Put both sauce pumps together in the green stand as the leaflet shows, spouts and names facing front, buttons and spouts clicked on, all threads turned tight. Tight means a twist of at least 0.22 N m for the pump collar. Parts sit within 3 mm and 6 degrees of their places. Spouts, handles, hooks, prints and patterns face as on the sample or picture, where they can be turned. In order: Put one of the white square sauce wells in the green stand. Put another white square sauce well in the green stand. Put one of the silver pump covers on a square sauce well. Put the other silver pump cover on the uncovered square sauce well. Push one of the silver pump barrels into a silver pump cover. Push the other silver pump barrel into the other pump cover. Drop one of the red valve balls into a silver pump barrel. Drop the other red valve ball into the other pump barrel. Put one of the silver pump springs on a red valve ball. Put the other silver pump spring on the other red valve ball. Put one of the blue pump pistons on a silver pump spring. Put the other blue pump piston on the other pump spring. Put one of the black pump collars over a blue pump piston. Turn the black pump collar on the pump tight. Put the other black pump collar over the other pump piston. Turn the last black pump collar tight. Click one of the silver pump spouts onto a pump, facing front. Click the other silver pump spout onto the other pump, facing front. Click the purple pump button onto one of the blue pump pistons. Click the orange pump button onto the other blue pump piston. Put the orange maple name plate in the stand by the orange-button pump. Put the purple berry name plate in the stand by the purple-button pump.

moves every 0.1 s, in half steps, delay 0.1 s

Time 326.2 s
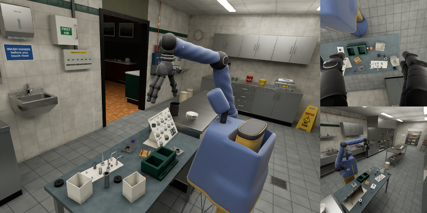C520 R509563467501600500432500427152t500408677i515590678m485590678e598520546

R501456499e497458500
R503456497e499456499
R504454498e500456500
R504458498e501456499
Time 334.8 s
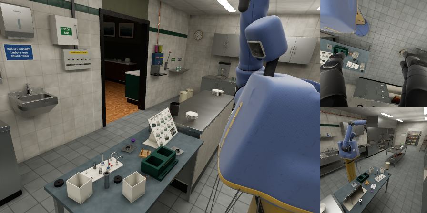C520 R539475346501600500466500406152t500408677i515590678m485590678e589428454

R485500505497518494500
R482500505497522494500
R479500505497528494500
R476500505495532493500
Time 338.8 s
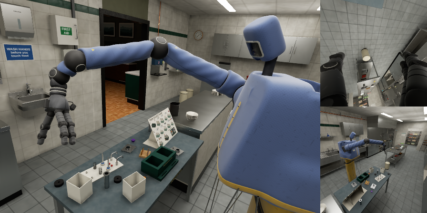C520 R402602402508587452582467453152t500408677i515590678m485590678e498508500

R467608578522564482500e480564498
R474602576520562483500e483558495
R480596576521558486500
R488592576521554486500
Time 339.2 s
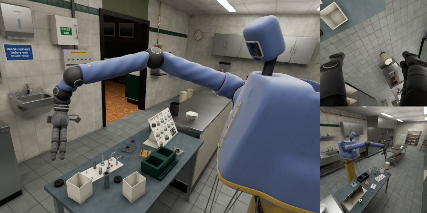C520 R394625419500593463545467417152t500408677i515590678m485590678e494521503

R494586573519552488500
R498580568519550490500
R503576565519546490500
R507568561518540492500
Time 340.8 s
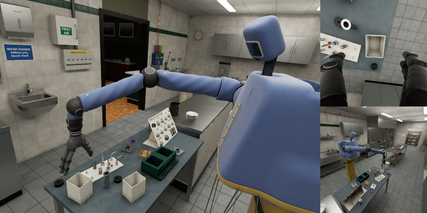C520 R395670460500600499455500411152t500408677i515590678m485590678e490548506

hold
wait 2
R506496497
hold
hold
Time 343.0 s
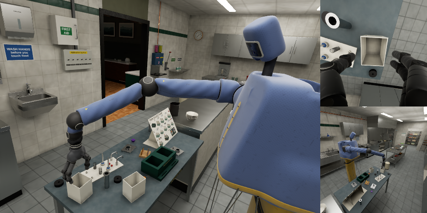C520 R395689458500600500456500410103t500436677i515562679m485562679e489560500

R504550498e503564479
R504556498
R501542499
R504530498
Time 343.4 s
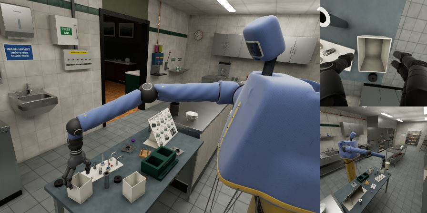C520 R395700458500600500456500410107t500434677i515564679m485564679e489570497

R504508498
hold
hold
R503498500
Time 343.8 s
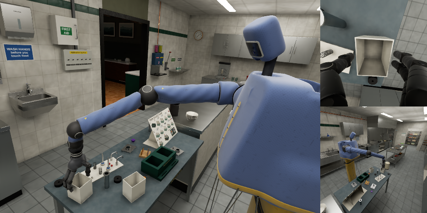C520 R395702457500600500456500410107t500434677i515564679m485564679e490573496

hold
hold
Rt500508500i500496500m500496500
hold
Rt500506500
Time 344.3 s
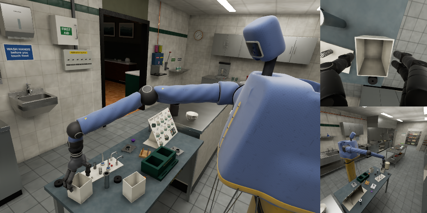C520 R395702458500600500456500410105t500436677i515564678m485564678e490573496

Rt500501500i500496500m500496500
Ri500496500m500496500
Ri500496500m500496500
Rt500502500i500496500m500496500
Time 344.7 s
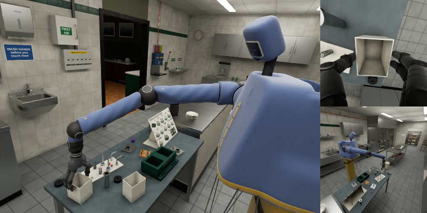C520 R395702458500600500456500410095t500441677i515558678m485558678e490573496

Rt500503500i500496500m500496500
Rt500503500i500496500m500496500
Rt500503500i500496500m500496500
Rt500498500i500496500m500496500
Rt500504500
Rt500511499i500493499m500493499
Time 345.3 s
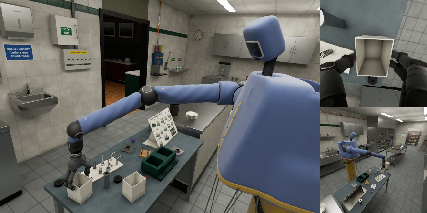C520 R395702457500600500456500410088t500443677i515553678m485553678e490573496

Rt500517499i500490499m500490499
Rt500515499
Rt500517499i500487499m500487499
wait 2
R503478500
R503454500
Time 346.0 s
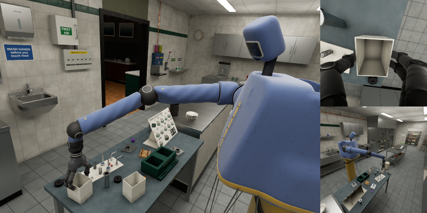C520 R395702458500600500456500410085t500445677i515552678m485552678e490573496

R503424500
R510408501
R518394510
R531396520e504426555
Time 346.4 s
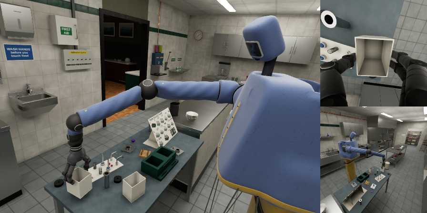C520 R395686458499600500456500410085t500445677i515552678m485552678e490559505

R549408536
R563424546499502499500
R578446557
R585462561500502497500e532466605
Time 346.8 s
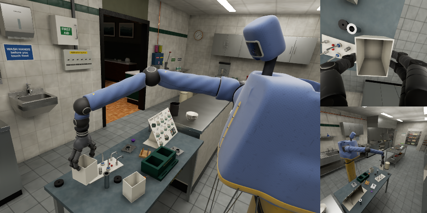C520 R404670464499600500456500410085t500445677i515552678m485552678e493547520

R588474563500502497500e535474599
R590478562500502497500e541476598
R590478562
R591482563500502497500
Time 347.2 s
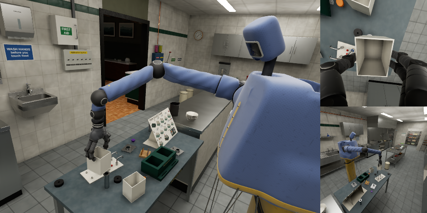C520 R422664478498600500455499411085t500445677i515552678m485552678e501539544

R591484563500504497500
R590486565e554488589
R591490563500502497500e554488581
R591494563500502497500e558494582
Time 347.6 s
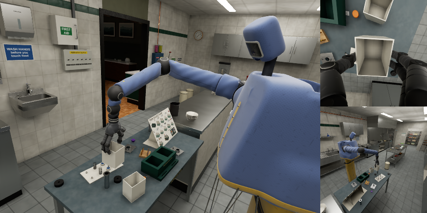C520 R440661491498600500453499412085t500445677i515552678m485552678e512536564

R591496563e561498579
R591498563500502497500e563500576
R591502563e568504577
R590506562501504499500e566506570
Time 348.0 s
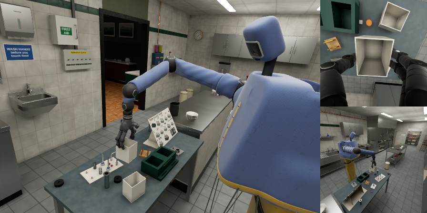C520 R459660505499600500452499412085t500445677i515552678m485552678e526534581

R588508563e569506567
R588510561e574510570
R590514562500502497500e579514568
R588518561e580516564
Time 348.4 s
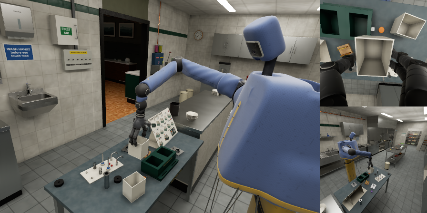C520 R478662519499600500451499413085t500445677i515552678m485552678e541535596

R587522562501502499500e582518561
R585522561500502500500e587520559
R587522559e589522553
R587524559501502499500e592522553
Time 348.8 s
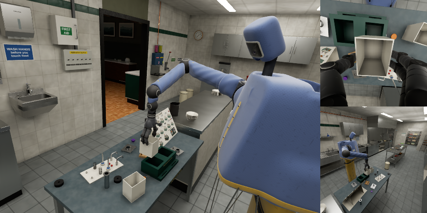C520 R496667532499600500449499414085t500445677i515552678m485552678e559538609

R588526561501504499500e598526550
R584522559e600522547
R584524557e600524542
R575518551501502499500
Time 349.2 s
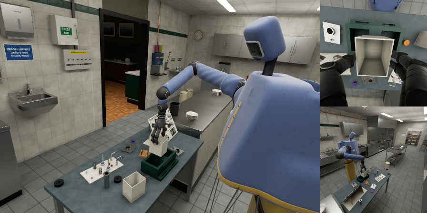C520 R514673546499600500448499415085t500445677i515552678m485552678e579542619

R557514538
R538508524
R518502510
hold
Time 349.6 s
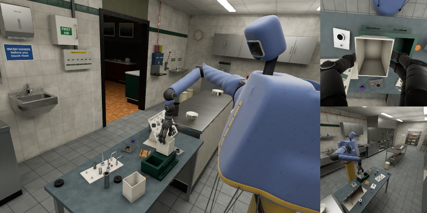C520 R526677555499600500447499415085t500445677i515552678m485552678e594546625

hold
R501496496
hold
hold
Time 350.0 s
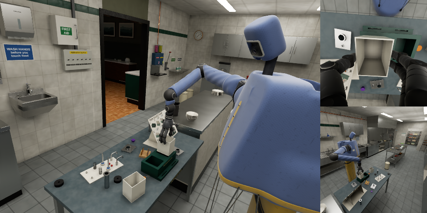C520 R527677555500600500447500415085t500445677i515552678m485552678e595546625

R500498497
R499500499
R497504500
R497504500
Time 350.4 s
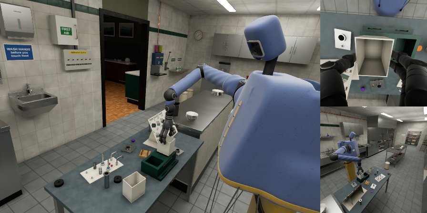C520 R527678555500600500447500415085t500445677i515552678m485552678e595547625

R497504500
R499504499
R501506499
R501506499
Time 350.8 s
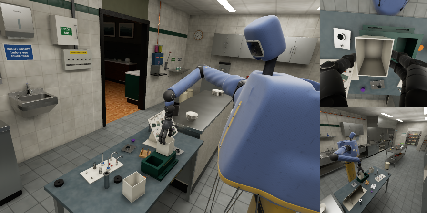C520 R526679556500600500447500415085t500445677i515552678m485552678e594547625

R500504497
hold
hold
R503496497
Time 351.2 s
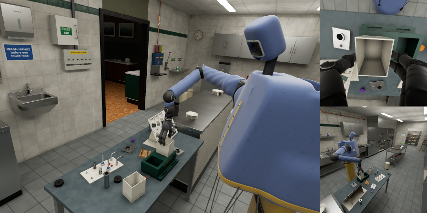C520 R526681556500600500447500415085t500445677i515552678m485552678e594548625

hold
R503504497
R501520499
R500538497
R501554496e494544500
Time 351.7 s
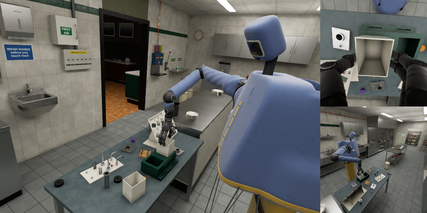C520 R526683556500600500447500415085t500445677i515552678m485552678e593550625

R503560497
R503554497
R503540497
R503526497
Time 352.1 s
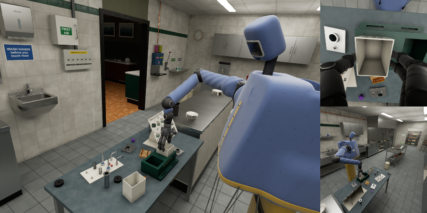C520 R526695556500600500447500415085t500445677i515552678m485552678e591558624

R503514497
hold
hold
Rt500512499i500490499m500490499
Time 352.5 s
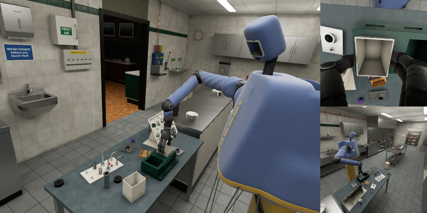C520 R526700556500600500447500415085t500445677i515552678m485552678e590560624

Rt500504500i500497500m500497500
Rt500499500i500501500m500501500
Rt500498500i500502500m500502500
Rt500497500i500503500m500503500
Rt500496500i500504500m500504500
R500498497t500492500i500509500m500509500
hold
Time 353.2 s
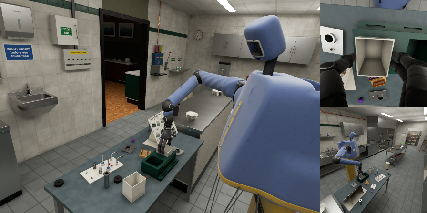C520 R526700556500600500447500415094t500440677i515557678m485557678e590560624

Rm500505500
hold
hold
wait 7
R500476497t500499500i500501500m500501500
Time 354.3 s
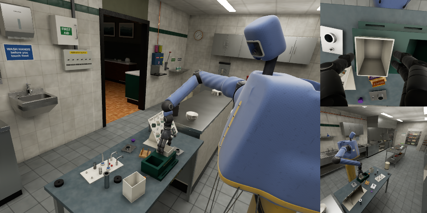C520 R526700556500600500447500415106t500435677i515563678m485563678e590560624

R500452494
R493428483500494500500
R484420467500486500500
R468442437500474500500
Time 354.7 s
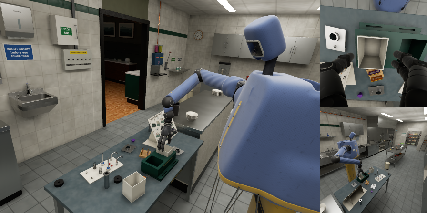C520 R525689554499600500449499414107t500434677i515564678m485564678e591557625

R453476412501464499500e403488467
R445496399501458499500e379494453
R444502398501456499500e384496449
R447500398499456499500e391496445
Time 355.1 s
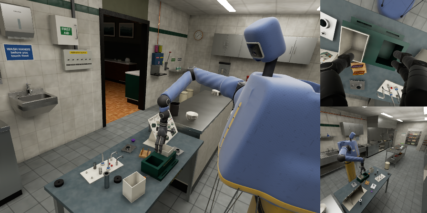C520 R515684537500600500474500404107t500434677i515564678m485564678e573553618

R452506398499456499500e396510439
R448500399499456501500e402506436
R448500399499456501500e406506434
R447502398499456501500e408504428
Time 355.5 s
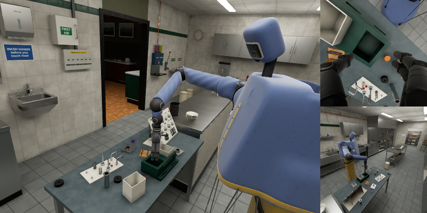C520 R503685516500600500506500400107t500434677i515564678m485564678e549553604

R448506397499456501500e412506424
R447504398500456500500
R445498399499456501500
R448504399499458501500
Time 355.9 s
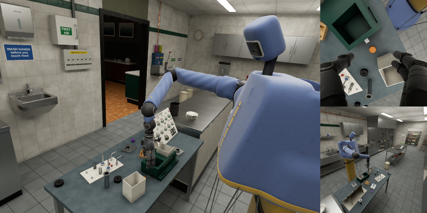C520 R492687494501600500538500408107t500434677i515564678m485564678e528553587

R449502401499458501500e433504416
R451502402501458501500e434500411
R454502410500462503500e446502419
R465502431499472501500e463500440
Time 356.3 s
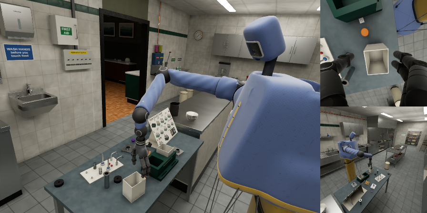C520 R481688474500600500564500423107t500434677i515564678m485564678e513554568

R478500456499480501500e478502461
R492498479
hold
hold
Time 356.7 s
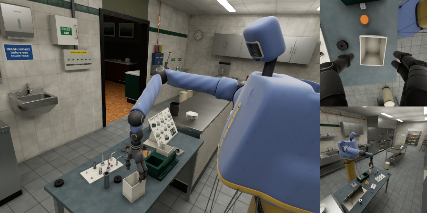C520 R476688466500600500573500432107t500434677i515564678m485564678e507554558

R500498497500500500500
hold
R500502497
R501516499
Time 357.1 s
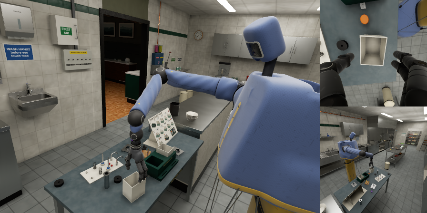C520 R476688466500600499573500432107t500434677i515564678m485564678e507554558

R500534500
R499550499
R499554499
R500544497
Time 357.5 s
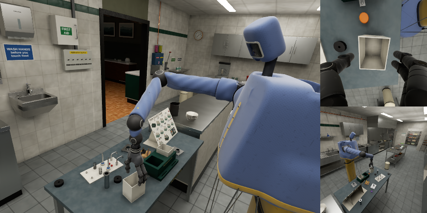C520 R476696466500600499573499432107t500434677i515564678m485564678e506559557

R500528497501500501500e495516490
R503512497e498508496
Re500502500
hold
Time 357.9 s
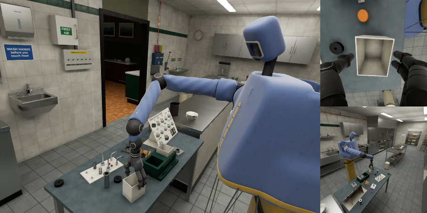C520 R476702466500600500573500432107t500434677i515564678m485564678e505563556

hold
Rt500505500i500496500m500496500
Rt500506500i500495500
Ri500495500m500496500
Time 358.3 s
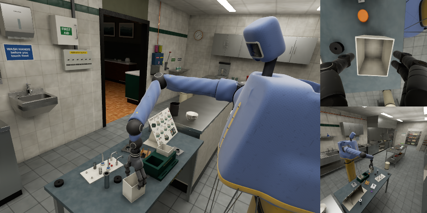C520 R476702466500600500573500432103t500437677i515562678m485562678e505563556

Ri500495500m500495500
Ri500495500
Rt500502500i500495500m500495500
Rt500503500i500495500m500495500
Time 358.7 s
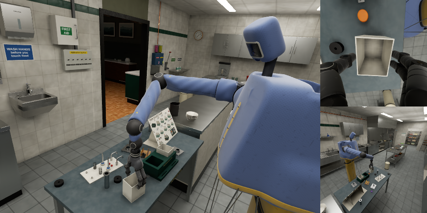C520 R476702466500600500573500432094t500440677i515556678m485557678e505563556

Rt500503500i500495500m500495500
Rt500503500i500495500m500495500
Rt500499500i500499500m500495500
Rt500502500i500498500m500498500
Rt500509500i500494500m500495500
